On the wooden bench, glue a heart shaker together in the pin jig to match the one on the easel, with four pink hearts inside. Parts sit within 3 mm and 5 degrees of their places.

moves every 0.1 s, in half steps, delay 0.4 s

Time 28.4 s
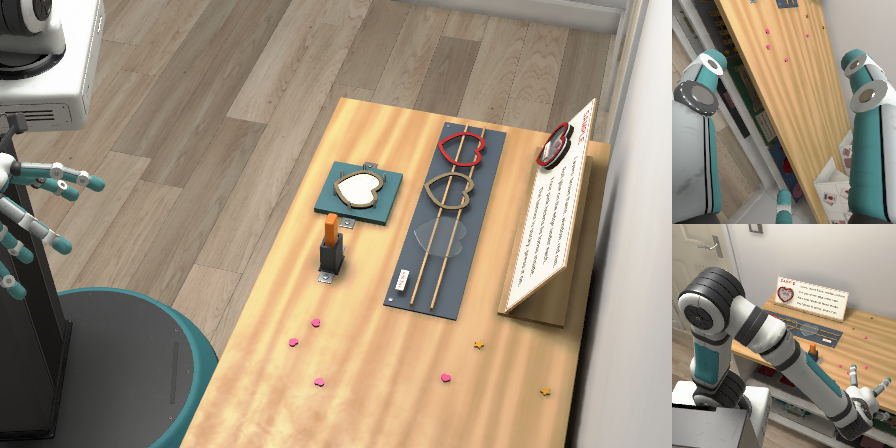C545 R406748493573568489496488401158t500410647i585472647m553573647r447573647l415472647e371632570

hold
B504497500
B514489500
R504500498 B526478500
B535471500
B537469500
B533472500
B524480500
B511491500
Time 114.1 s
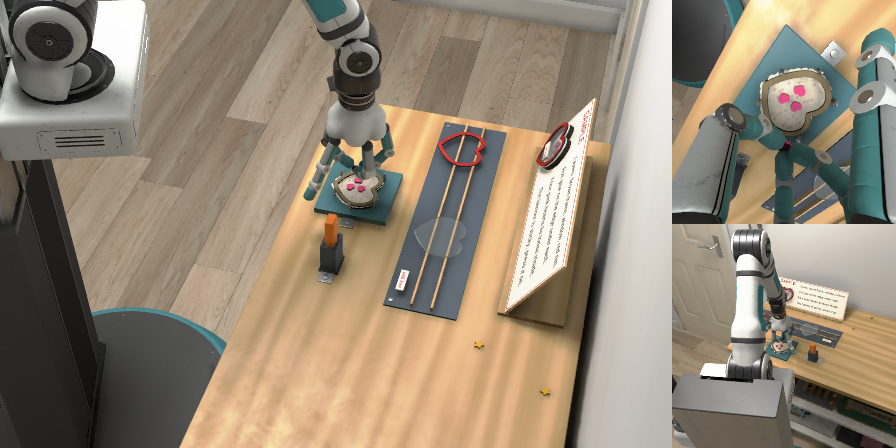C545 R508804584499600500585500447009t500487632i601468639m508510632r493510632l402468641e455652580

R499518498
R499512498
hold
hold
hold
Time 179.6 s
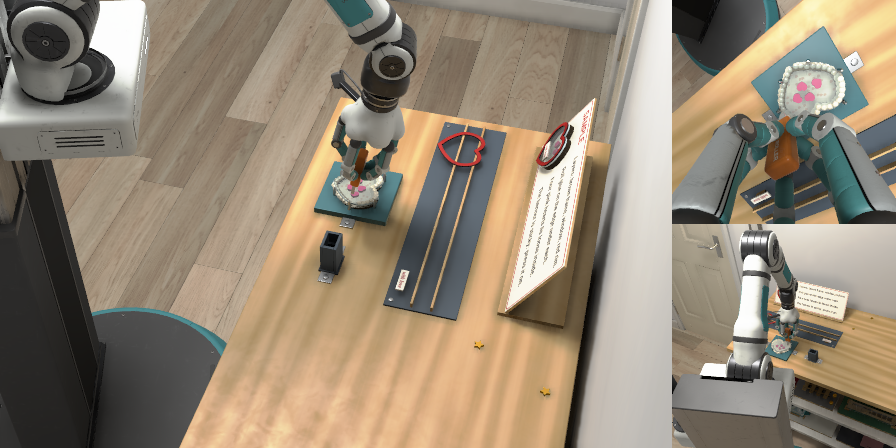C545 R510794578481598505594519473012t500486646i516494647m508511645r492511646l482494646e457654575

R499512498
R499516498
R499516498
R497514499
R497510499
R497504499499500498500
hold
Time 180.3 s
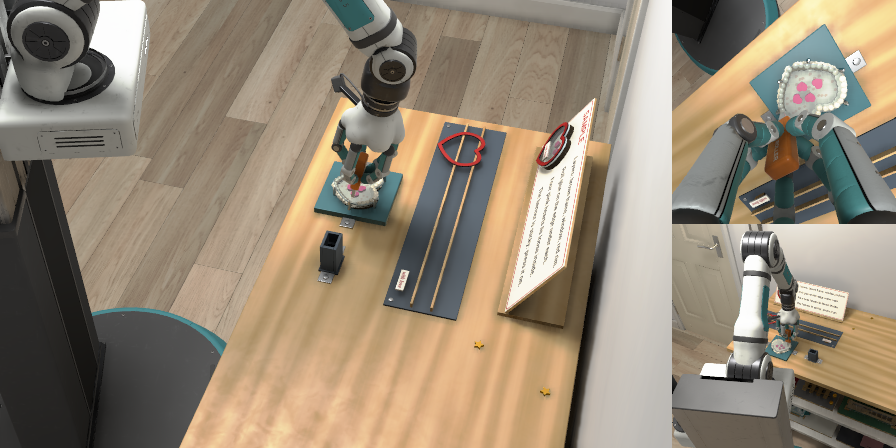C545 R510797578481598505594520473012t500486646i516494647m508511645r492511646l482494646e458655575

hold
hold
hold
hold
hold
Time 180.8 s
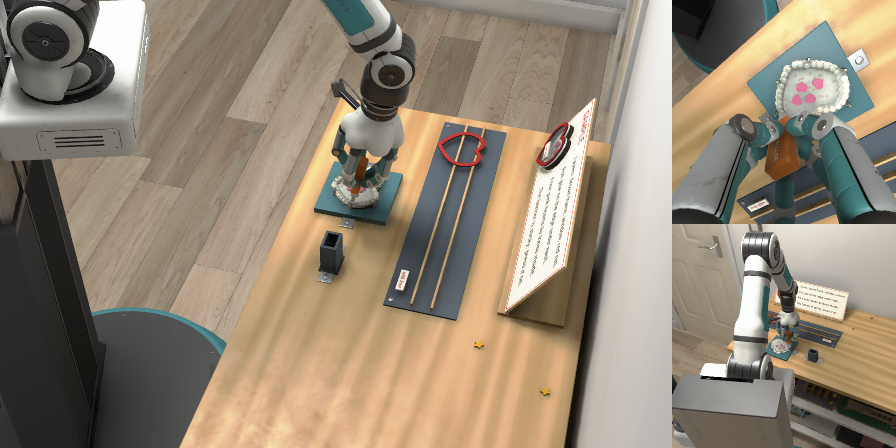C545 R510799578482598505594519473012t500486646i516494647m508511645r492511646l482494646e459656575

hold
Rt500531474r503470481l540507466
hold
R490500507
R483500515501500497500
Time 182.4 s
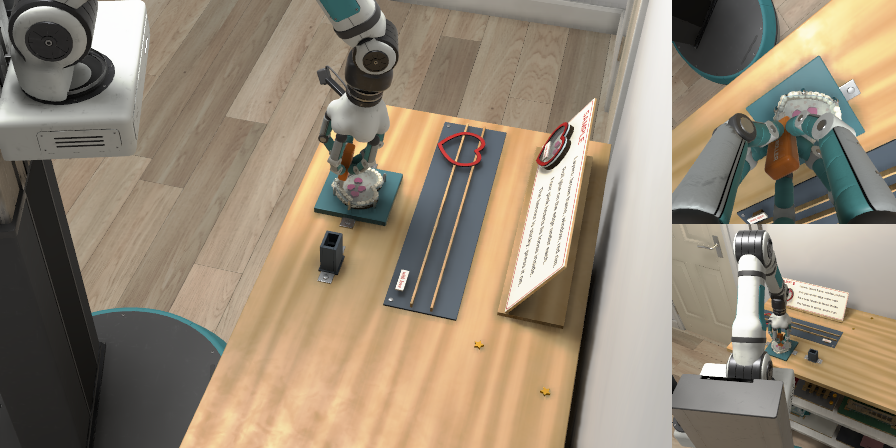C545 R504799587483598505595518473012t500486646i516494647m508511645r492511646l482493646e456654580

R539490528
R546500533m498472483r503470482l540507466
R542506530
R527510518
R510510506
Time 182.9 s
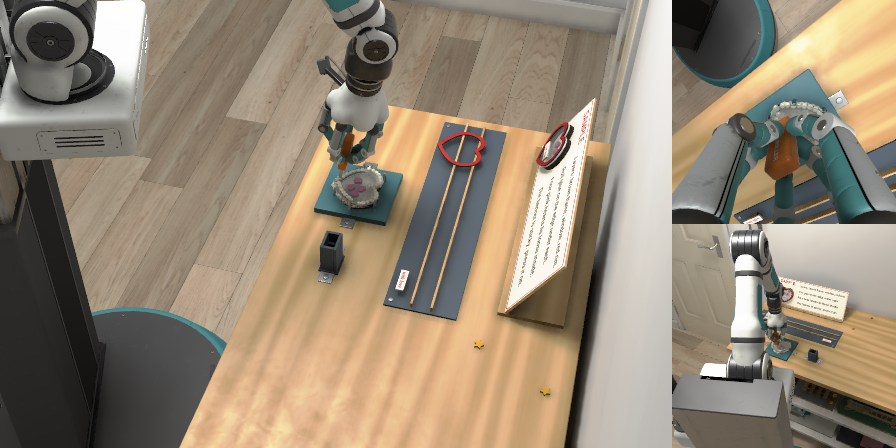C545 R506797592483598505595518473012t500486646i516494647m508511645r492511646l482493646e456653582

R492506497
R480500492
R473500487
R474500484
R474500484
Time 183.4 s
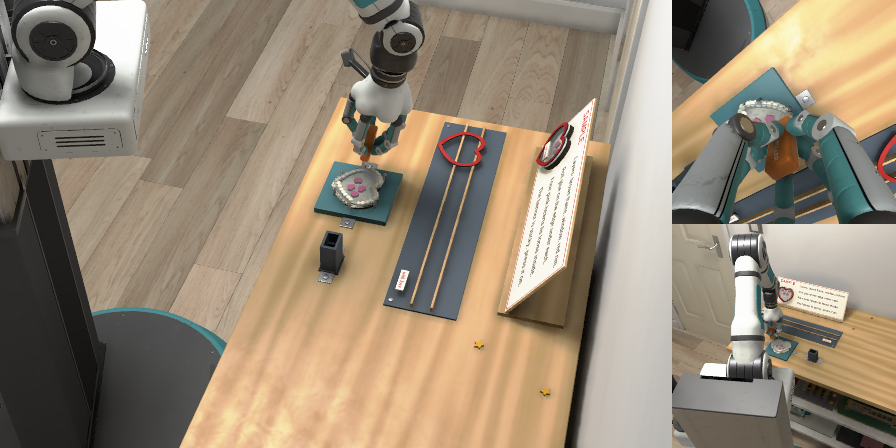C545 R515799599483598505594518473012t500486646i516494647m508511645r492511646l482493646e461659585

R476500483
R475500481
R476500479
R478500478
R480500479
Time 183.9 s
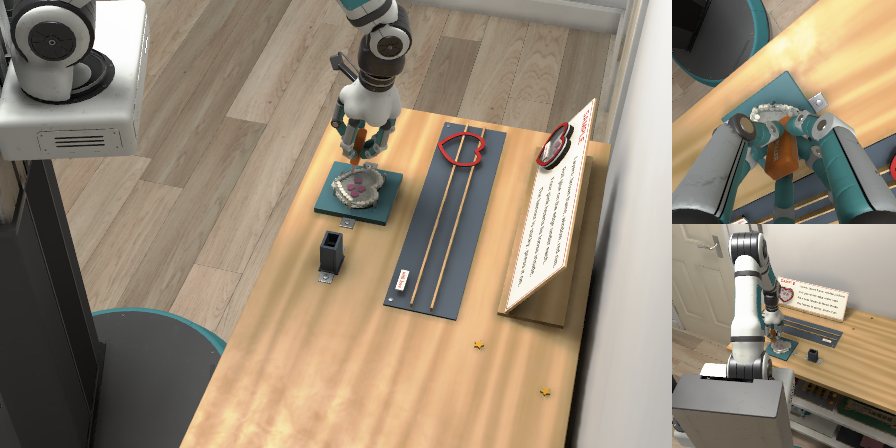C545 R509799596483598505595518473012t500486646i516494647m508511645r492511646l482493646e458656584

R487500487
Ri458507465l540506466
hold
hold
R496490497
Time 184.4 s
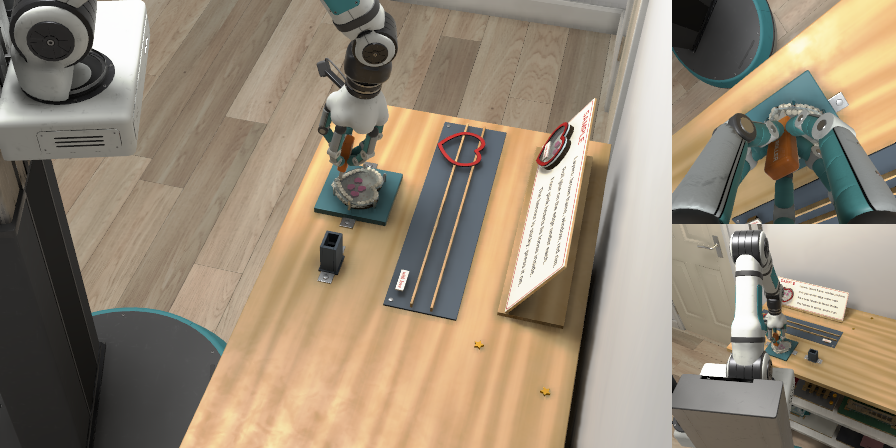C545 R504799591483598505595518473012t500486646i516494647m508511645r492511646l482493646e456653582

R496478493
R495460480
R495450462502500499500
R492454435504500498500
R486462411503500496500
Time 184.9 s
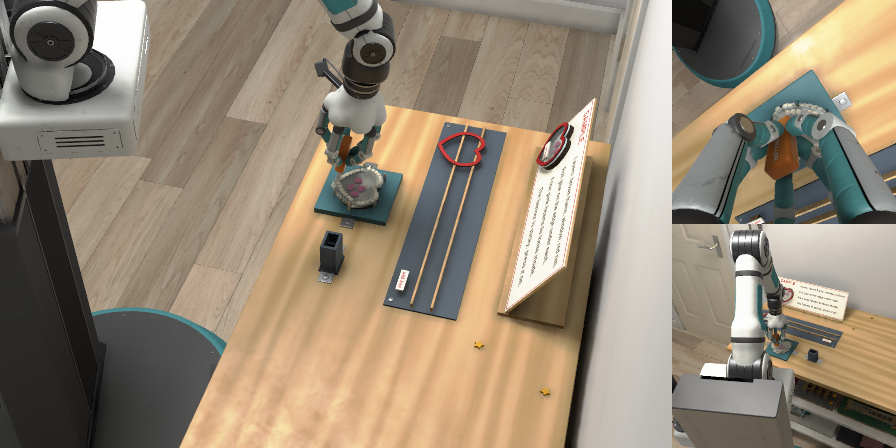C545 R503797591483598505595518473012t500486646i516494647m508511645r492511646l482493646e455653581

R485472400500500491500
R483480399497500486500
R483486399494500483500
R485494403491500482500
R488512419491502487500
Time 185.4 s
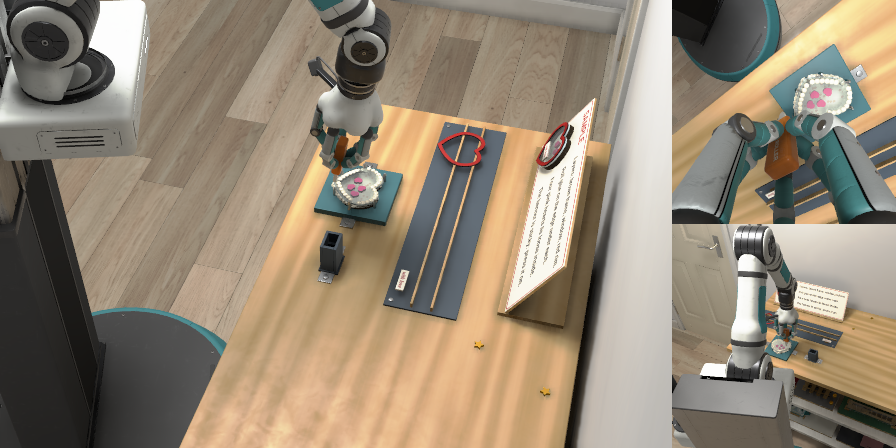C545 R501786574486599507595516473012t500486646i516494647m508511645r492511646l482493646e447646574

R492530439
R496538466
R499536489
R497528499
R496520502499500498500m498473484r503471482
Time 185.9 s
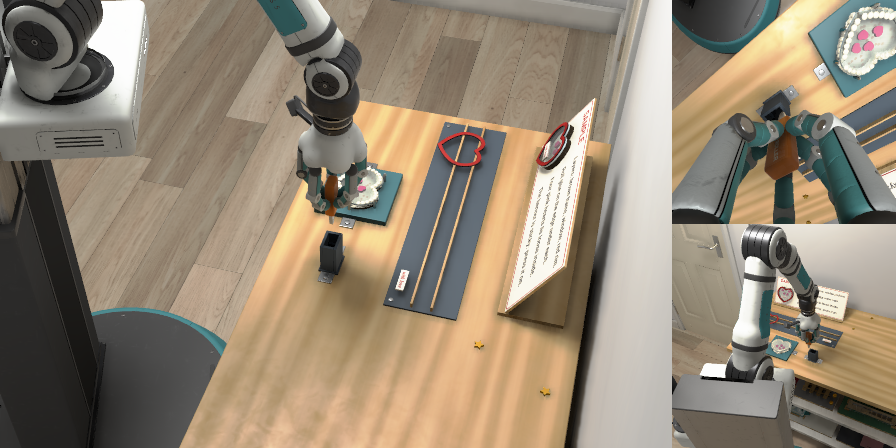C545 R498786549499600502596501472012t500486646i516494647m508511645r492511646l482493646e439642564

R498510501
hold
hold
R497498499
hold
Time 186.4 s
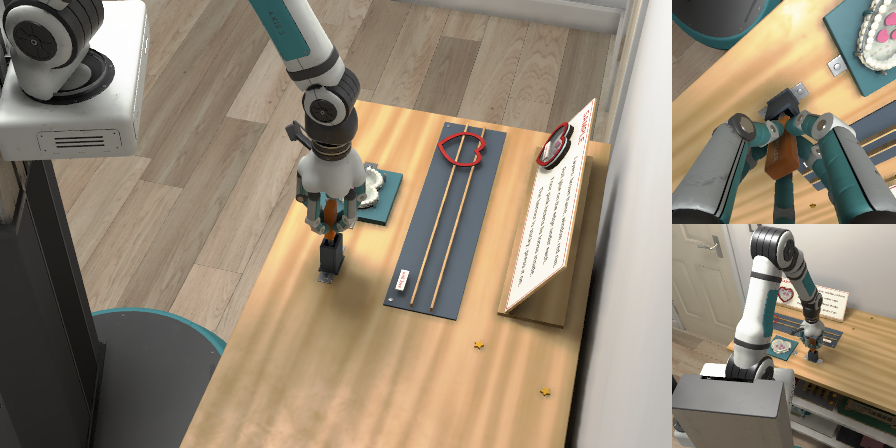C545 R498795547499600501596501472012t500486646i516494647m508511645r492511646l482493646e445646561

R497502499498500501500
R498508501496500502500
R500510500
R499510498
R497508499
R497508499
R497510499
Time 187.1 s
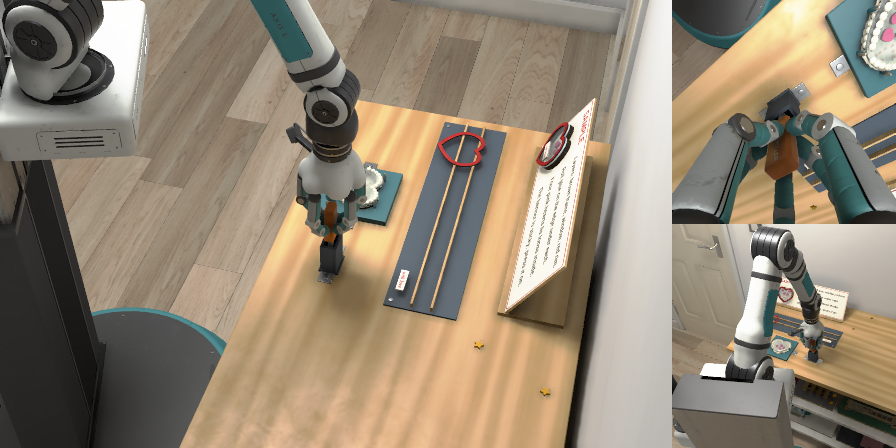C545 R498796547499600500596501472012t500486646i516494647m508511645r492511646l482493646e446647561

R497512499
R498510501
R498508501
R497508499
R497508499
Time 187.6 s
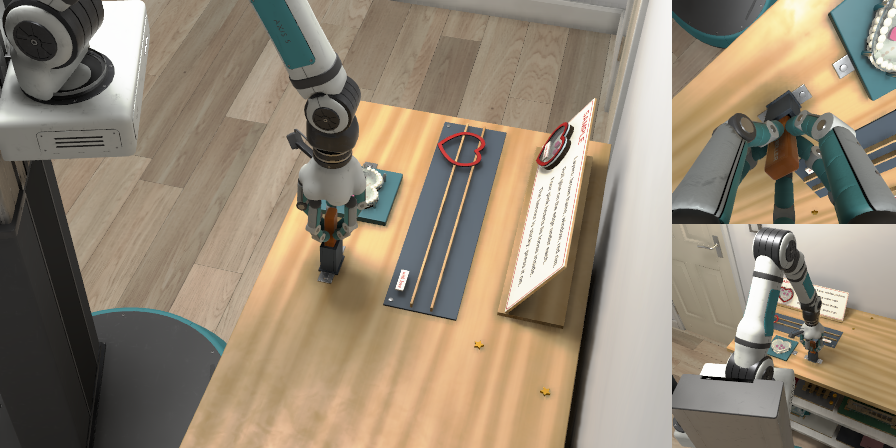C545 R498799547499600500596501472012t500486646i516494647m508511645r492511646l482493646e449648561

R499506498t501532474i458506464r503472483
hold
hold
hold
R498498501t500505493i489500492m504506500r496506500l509501493
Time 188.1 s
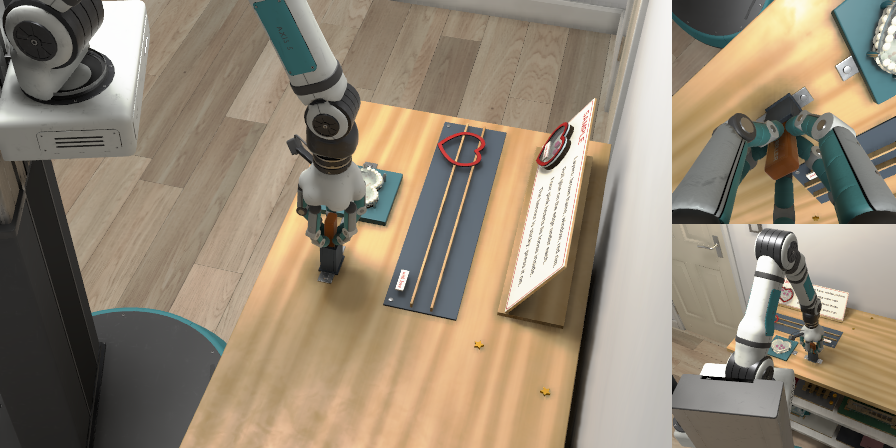C545 R498802547499600500596501472012t500486646i516494647m508511645r492511646l482493646e451650560

Rt500487500i508498500l491497501
Rt500490498i516494506m505506500r495506500l484494506
Rt500489497i516494505m505505499r495506499l484494505
Rt500481502i517495504m505506499r495506499l483495504
Rt500476505i518495503m505507500r495507500l482495503
Rt500473504i518495502m506509501r494509501l482495502
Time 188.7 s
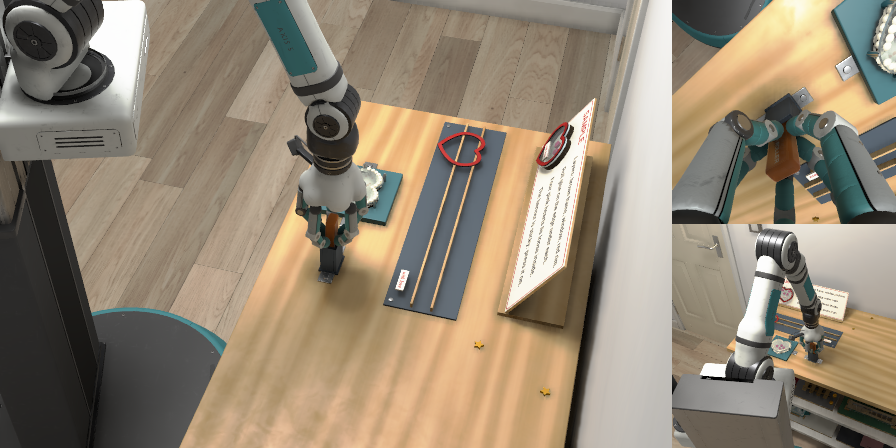C545 R498802547499600500596501472018t500484644i518494646m510515645r491514646l479493645e451650560

Rt500476501i518495501m507510502r493509502l482495501
Ri518494499m507510501r493510501l482495499
Ri518494499m507510501r493510501l482494498
Ri518494498r493510501l482494497
Rt500499500i518494497r493510500l482494496
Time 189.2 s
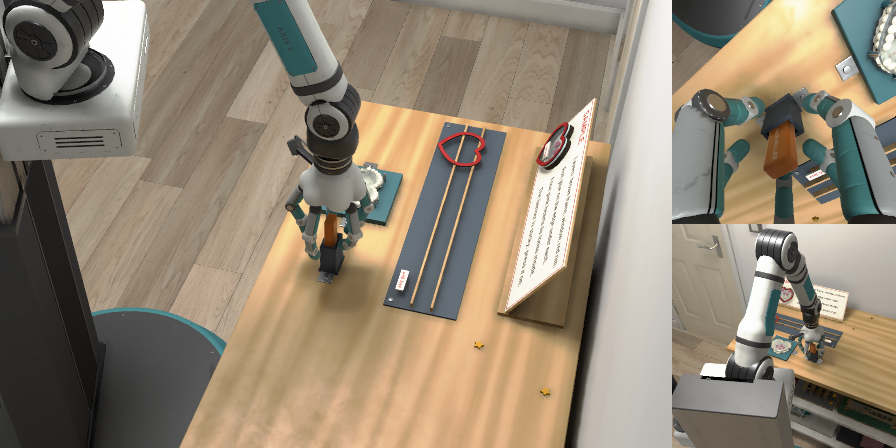C545 R498802547499600500596501472055t500453647i544485653m517524645r483524646l453484653e451650560

R497496499i518494496r493509500l483494495
R497488499i517495494l483495494
R498474501i516495493l483495493
R503452505499498498500i513496493l484495491
R509432513499496498500i513496492l486495491
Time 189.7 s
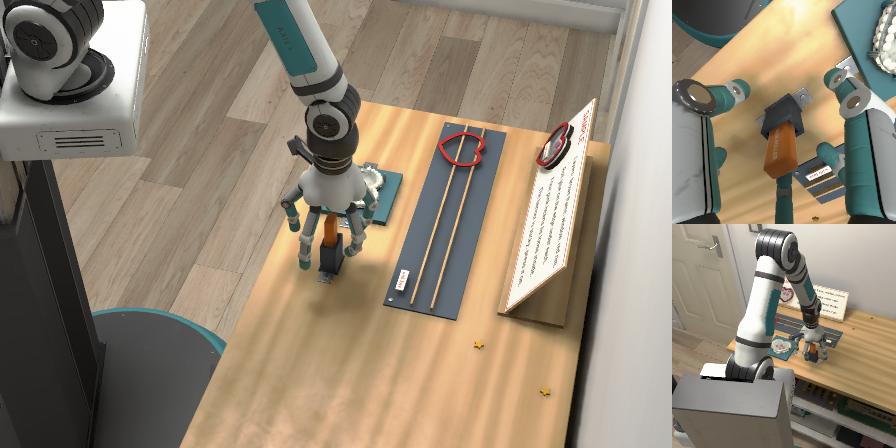C545 R498802547499600500596501472087t500437647i571477651m526536646r473538647l426476650e451650560

R525428532498492492500i513496492l488496492
R542438553497488486500i513496491l488496490
R547458562495486478500i512496491l491497493
R547478562496486470500i509497492l494498495
R543492559497488468500
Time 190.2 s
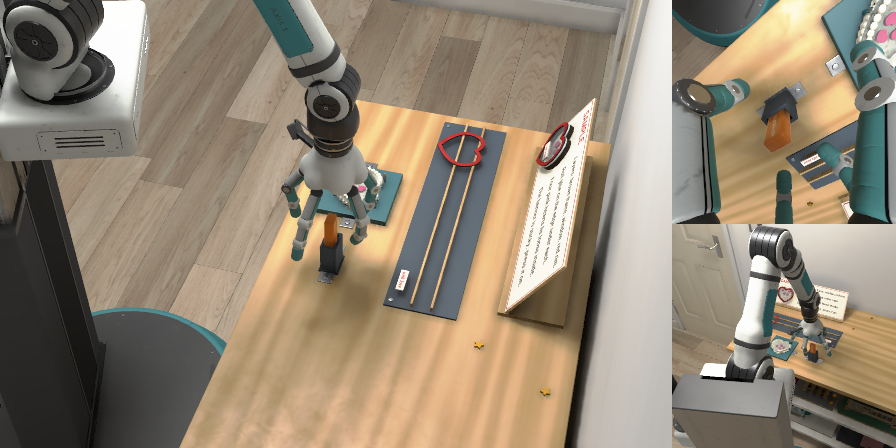C545 R499792548500600499596500473092t500437647i594469642m526536646r468544647l401468639e444645563

R544498556499488467500
R547504562499486467500
R551510566501484470500
R556518572501482479500
R563522576501482488500
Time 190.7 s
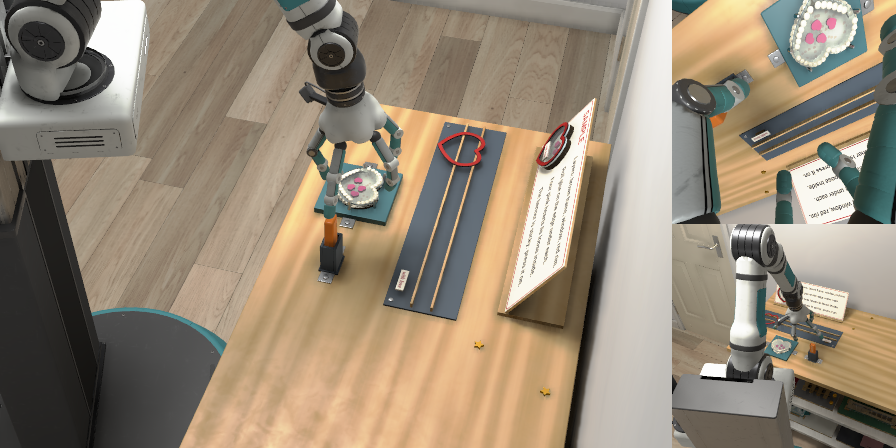C545 R512783564522597496596478485092t500437647i610464630m526536646r468544647l388464630e437640571

R565524579500482500500
R562526579500484509500
R557528574498484519500
R556528568496484527500
R554528563495486530500
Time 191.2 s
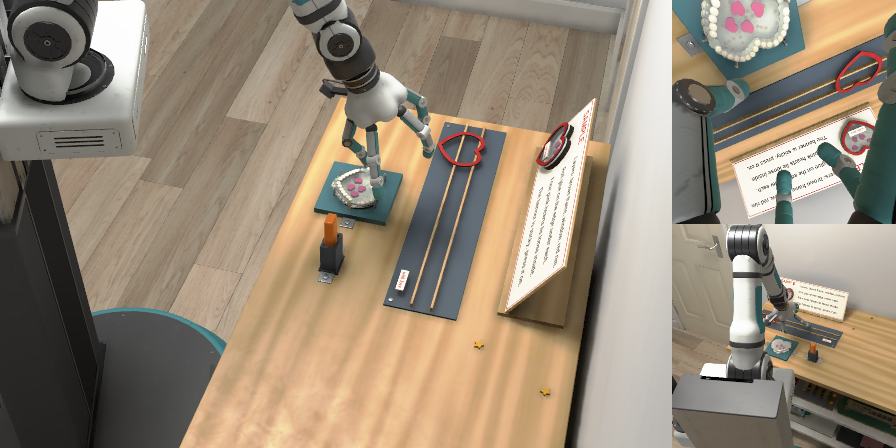C545 R529786583543590502590457500092t500437647i611464629m526536646r468544647l388464630e445645578

R551528557496486531500
R548530554495486530500
R548532554495488525500
R544534552496488520500
R539534546497490513500
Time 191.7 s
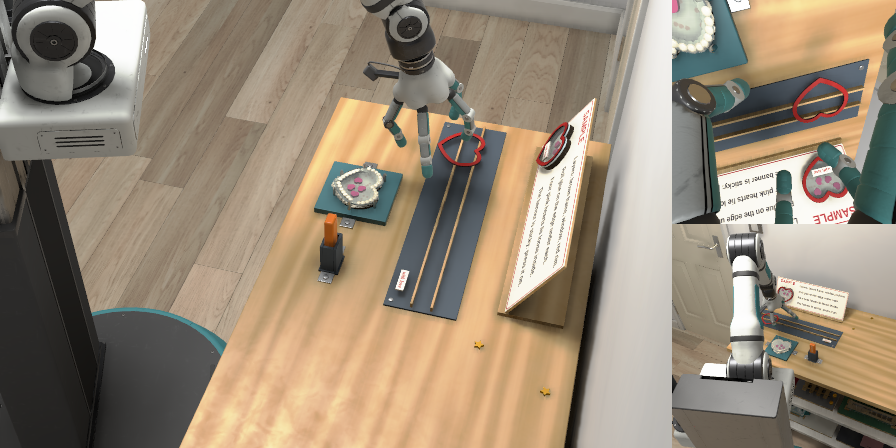C545 R545795603524597503596476514092t500437647i611464629m526536646r468544647l388464630e461659588

R527528531498492505500
R515520517
R505510506500498500500
hold
R499498498
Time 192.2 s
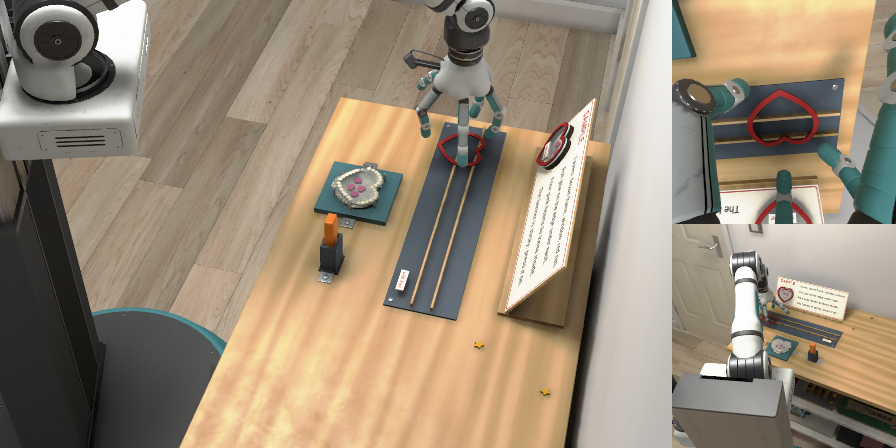C545 R557804618501600500596499526092t500437647i611464629m526536646r468544647l388464630e475683596

hold
Rl499500499
R499502498
R499510498
R498518496
R498522496
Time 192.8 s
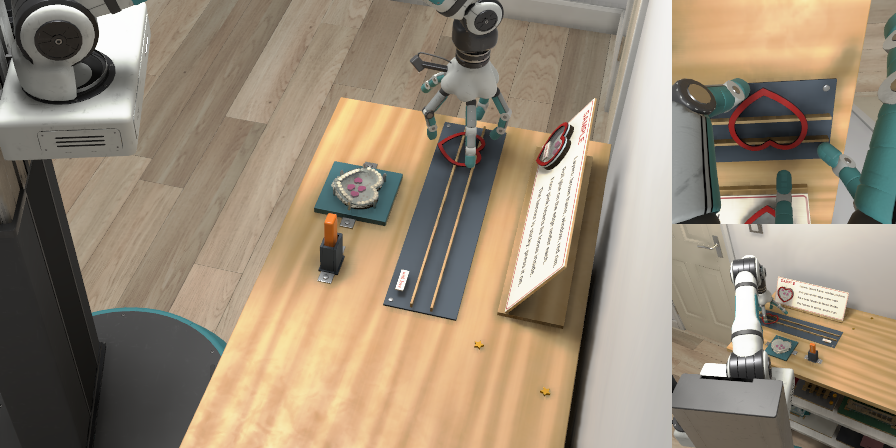C545 R559808620500600499596500529092t500437647i611464629m526536646r468544647l388464630e476689598

R496520497
R497516499
R499512498
R499512498
hold
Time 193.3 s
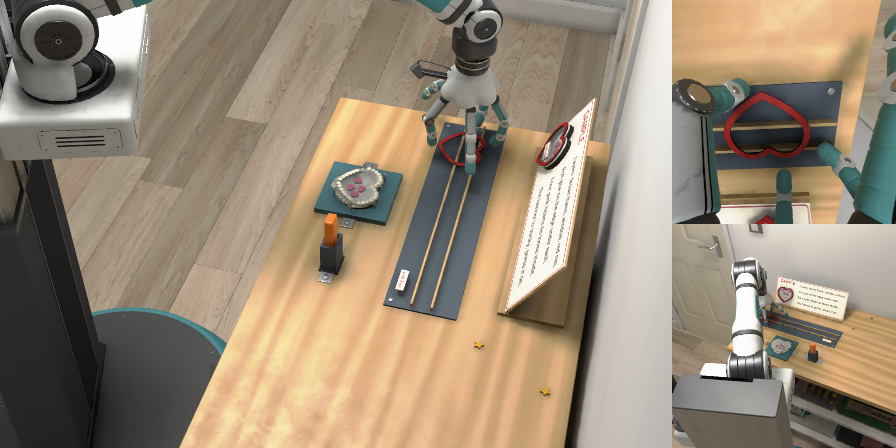C545 R559812620500600499596500529092t500437647i611464629m526536646r468544647l387464629e477692598

R497500499
hold
hold
Rt500506500m498498501r503496500
Rt500510500m499498501r503495500
